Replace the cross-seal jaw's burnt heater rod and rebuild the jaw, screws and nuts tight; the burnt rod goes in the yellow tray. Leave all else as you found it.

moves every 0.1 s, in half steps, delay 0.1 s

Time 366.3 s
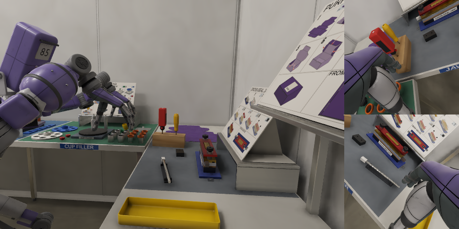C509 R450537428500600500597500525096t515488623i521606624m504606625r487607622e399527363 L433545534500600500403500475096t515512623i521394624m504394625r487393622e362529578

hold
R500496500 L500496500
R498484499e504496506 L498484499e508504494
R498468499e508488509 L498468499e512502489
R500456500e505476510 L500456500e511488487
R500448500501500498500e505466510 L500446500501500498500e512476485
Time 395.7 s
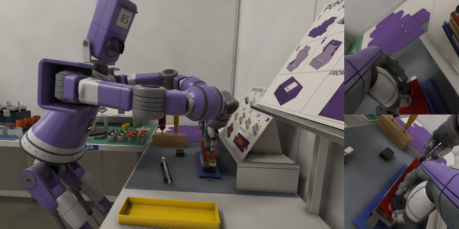C509 R542564459500600499498501600028t514525624i523568625m506567624r490543555e483512398 L545564508500600500493500400027t515474624i524432625m506432624r490457555e497493537

R500498500501592498500r500498508 L500498500500588500500t500502500i500499500r500502504
R498500499500582500500m501501501r500499505 L500500500499580502500m500500501r500501505
R499498502502576501500r500499504e492450491 L500500500499576502500i500498500r500500506
R500500500502576501500 L500500500500576500500m500499500r500501506
R499498502500576500500 L500500500500574500500r500501505e473492560
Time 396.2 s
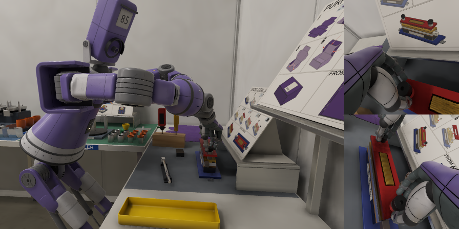C509 R541564458499600499570501571033t515523624i523570625m506571625r490541565e476500387 L545563508500600501423500436032t515477624i524430625m506430625r490458560e492486553

R500500500500584500500 L500500500497582501500r500502504
R502498501501594498500e522490535 L500500500497592501500e463500570
R502500501501598498500 L499500502498596499500
R502498501498592499500 L501500503498590499500e469500547
R500502500497588501500 L499502502499584502500e476484528
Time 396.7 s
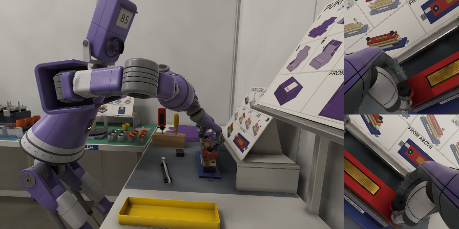C509 R541563459500600501599500510033t515523624i523570625m507571625r490540566e480496393 L545563508500600501400500500033t515477624i524429625m506430625r490460566e484486570

R500500500498580499500 L502500501499578502500
R500500500500570500500e524504559 L504498501497568501500e493510514
R498502499499564502500 L504500501498562499500e493546525
R499500502499564502500 L502500501500562500500
R499500502499570502500 L502500501500570500500e504590514
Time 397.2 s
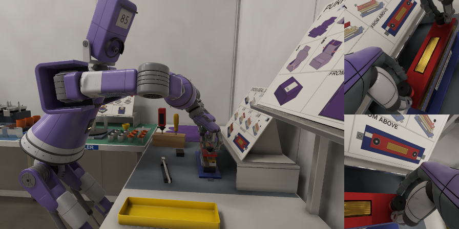C509 R541564458500600501579500439033t515523624i523570625m507571625r490540566e487497408 L545564508500600501427499568033t515477624i524429625m506430625r490460566e481488576

R500502500499576502500 L503500499500578500500e511596499
R500502500497584501500 L499502504499586502500e520590479
R502498501498596499500e509512584 L500498500499598502500
R498504499499606502500t500504500i500498500m500496500e505514590 L498506499499608502500t500497500i500503500m501503500
R500498500500604500500t500505500i500492500m500495500e500510591 L501498498498606499500t500496500i500508500m501504500
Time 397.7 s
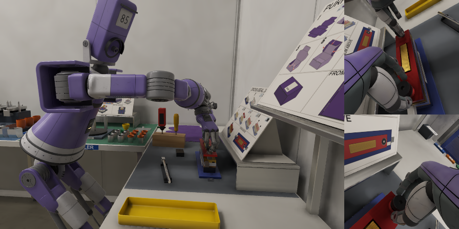C509 R541564459500600500517500401033t515523624i523570625m507571625r490540566e491502426 L545564509499600501491499600033t515477624i524429625m506430625r490460566e485508572

R500500500498598499500t500505500i500496500m500495500 L501500498500600500500t500496500i500504500
R500498500498564499500t500504500i500496500m500495500 L501500498502566501500t500496500i500504500m500504500
Rt501500500i500501500m500498500 Lt500496500i499500500m500504500
Rt501506498i499496499m500497498r500500499 Lt500501500m500504500
R500500500t502513496i499493498m499495497r500500497 L499500502503500499500t500496499i499501500m499500500
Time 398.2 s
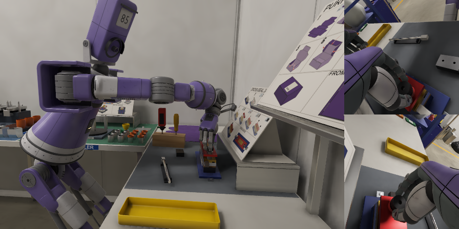C509 R541563459500600500452500412024t514527625i524567625m507565626r490540566e491506444 L545563508499600499555501584024t516474625i524435625m507435625r490460566e494510552

Rt502514496i499492498m499494497 L500500500t500489497i500505499m499503498r500499498
Ri499492498r500500497 Lt500487497i500505499r500500497
R501500498500496500500r500500497 L500500500502496501500t500490498
R501500498500464500500 L500500500503464499500t501488497i499505499m500504499r500500497
R501500498500426500500m500495499r500500497 L500500500501426498500t501487496i499506498r500500497
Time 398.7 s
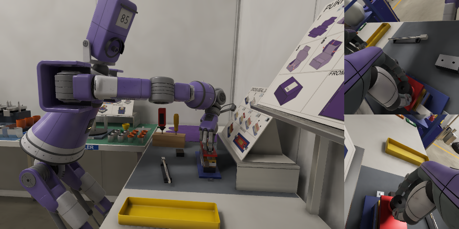C509 R541564459500600500453500412021t515529624i524566625m506564624r490540563e491506443 L545564508500600500555500584022t516472624i524436625m506436624r490460564e494510552

R501500498500400500500t502513497i499492498r500501497e503462412 L499500502501400498500t501486496i499507498m500505499
R501500498502392501500t501515496i499491498m500494498 L500500500498390499500t502484496i499509498m500507498r500499497e445482598
R500500500502394501500t501517495i499490497m500493497r500501498 L500500500498392499500t503483495i498509497m500508497e453464577
R500500500502406501500t501518494i499490497r500501498 L500500500498404499500t503481495i498510497m500508497r500499497
R502500501500418500500t501519494i499489497m500492497 L500500500499418497500r500499497
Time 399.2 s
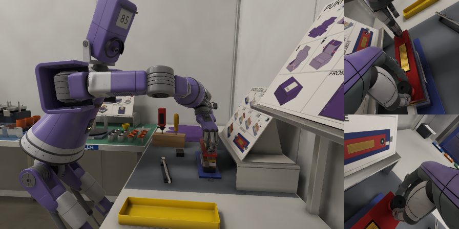C509 R541564459500600500525500403020t515529624i524565625m506563625r490541558e491497423 L545564509500600502483498599021t514472624i524436625m506436625r490459560e483506575

R502500501500422500500r500501499 L500500500499422497500t503481494
R500500500502424501500 L498502499498424499500
R499500502502424501500t502518495r500501499 L501502498499424502500e500494500
R501500503502420501500t502513497i498492498m500495498 L501502498500418500500
R499500502502412501500 L500500500500410500500
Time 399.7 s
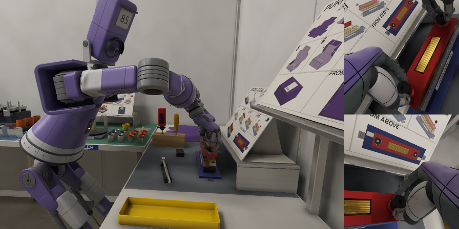C509 R541563458500600500587500451020t514529624i524565625m506564625r490542556e486494406 L545564509500600501418499558020t514471624i524436625m506436625r490458556e479500580

R499500502502406501500t503514496i498491498m500494498e466498431 L500500500501404498500t505481494r500499499e530500462
R499502502500400500500t503513496 L503500499500400500500
R499502502500400500500t503516496i499490497m500493498 L501500498500400500500e547502430
R497502501502410501500t503517495i499489497m500492497e479498468 L500500500502408501500
R497502501502420501500t503518494i498488496 L500500500502416501500
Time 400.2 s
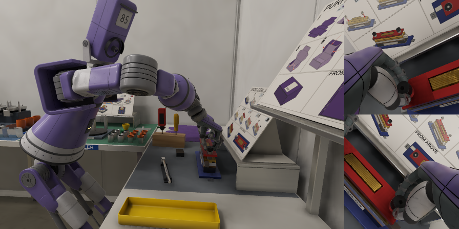C509 R541563458500600499595501532020t514529624i524565626m506564625r490543556e478494390 L545563508500600499402500478020t514471624i524436625m506436625r490457555e487501570

R499502502502428501500m500491496 L500500500502424501500
R499502504502426501500i498488496 L500500500502424501500
R499502504500426500500e507566504 L501500498502426501500e527510435
R499500502499424502500e511582517 L500502500502424501500e523496432
R497500501499412502500t503520494i499490497m501493498e522580539 L500502500501412503500e522476419
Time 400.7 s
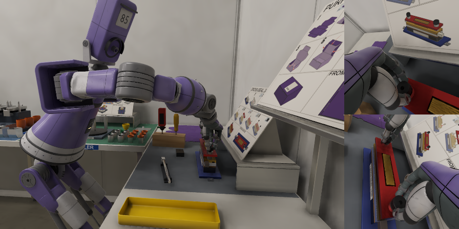C509 R542563458501600500554500584020t514529624i523564625m505563624r490543556e477501388 L545563508501600500439500421020t514471624i524436625m506436625r490457555e494503554

R497502501501398503500 L500502500501398503500t506481494m500508497e520468405
R497502501501388503500 L500500500502388501500e515478400
R497502501499390502500 L500500500500390500500
R497502503497410501500t502510497i499494498m500495498 L500500500500410500500t503489497i499506498m500504498e506520434
R495500502497454501500t500501500i500499500m500499500 L500502500499454502500t500499500i500501500m500501500
